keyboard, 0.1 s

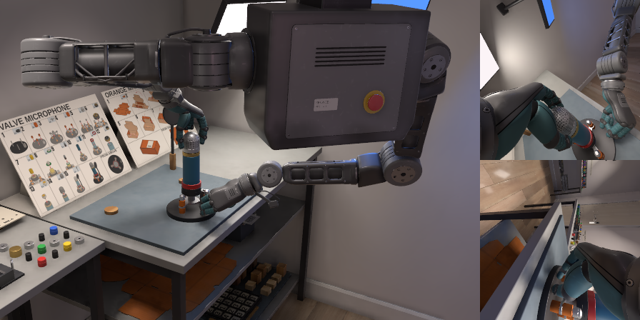R -76 701 1370, -58 62 52, -68 -2 -73, 5, tips 14 33 124, 15 61 125, 6 44 74, -10 40 66. L -126 504 1416, -1 100 -1, -69 -1 -73, 55, tips 15 -12 124, 24 -81 126, 6 -82 126, -10 -41 66. Base. Camera 738, 1 37 93, 100 -3 0

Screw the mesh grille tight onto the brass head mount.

R> x1 L> d1 q8
